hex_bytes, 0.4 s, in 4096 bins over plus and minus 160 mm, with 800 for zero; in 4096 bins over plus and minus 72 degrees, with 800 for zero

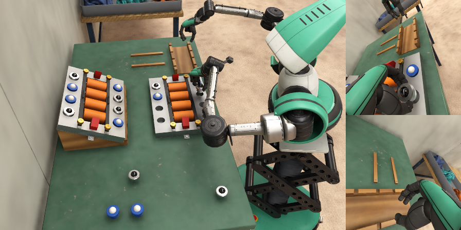R 80 922 1546, 0 100 0, -88 0 48, 27, tips 14 25 124, 24 68 126, 6 67 126, -10 40 65, -21 39 59. L 132 982 1214, 0 100 0, 53 0 -85, 39, tips 15 -19 124, 24 -73 125, 6 -73 125, -10 -43 56, -22 -41 51. Base. Camera 1061, 0 70 72, 100 0 0

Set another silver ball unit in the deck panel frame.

800800800800800800B7D8008008008008008008008008008008008008008008007F9802821800800800BF7800800800800800800800800800800800800800800800800800800
